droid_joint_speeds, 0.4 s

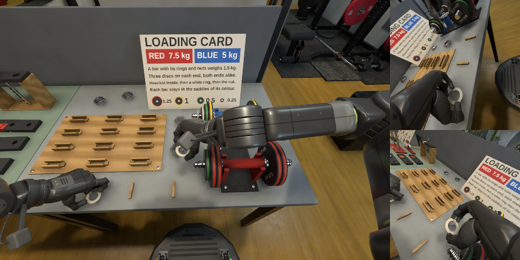R joints 88 35 -86 134 52 -68 83, 352 23 927, -11 29 -95, 89 45 3, 34, tips 16 21 124, 24 70 125, 6 69 125, -10 42 57, -22 41 52. L joints 73 104 -99 138 81 -30 -17, 263 303 810, -1 -1 -100, -67 74 0, 21, tips 17 -21 107, 17 -70 108, 7 -44 65, -10 -42 57, -21 -41 52. Torso joints 241. Base. Head -2 47. Camera 113 -1 1323, 62 -2 -79, -3 -100 0

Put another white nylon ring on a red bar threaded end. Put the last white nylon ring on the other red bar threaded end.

[0.00, 0.00, 0.00, 0.00, 0.00, 0.00, 0.00, 0.80, 0.000, 0.000, 0.000, 0.000, 0.000, 0.000, 0.000, 0.000, 0.000, 0.000, 0.000, 0.000, 0.000, 0.000, 0.000, 0.01, 0.02, 0.05, 0.02, 0.05, -0.04, -0.01, 0.94, 0.000, 0.000, 0.000, 0.000, 0.000, 0.000, 0.000, 0.000, 0.000, 0.000, 0.000, 0.000, 0.000, 0.000, 0.000, 0.000, 0.000, 0.000, 0.000, 0.00, 0.00]
